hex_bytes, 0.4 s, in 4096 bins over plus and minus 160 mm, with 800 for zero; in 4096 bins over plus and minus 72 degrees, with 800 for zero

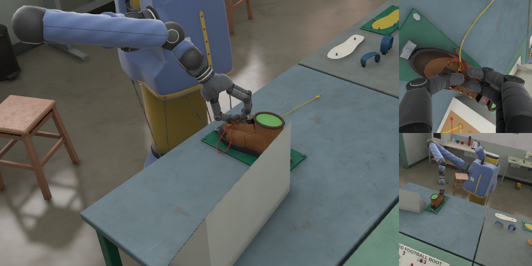R 52 1008 1442, 58 79 -18, 79 -60 -10, 5, tips 0 -14 158, 15 13 160, -15 13 160. Base. Camera 1911, -5 59 80, 100 9 0

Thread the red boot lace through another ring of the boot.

7FE7FE821800800800FFF80083D8078007BF8018007C5801800800800
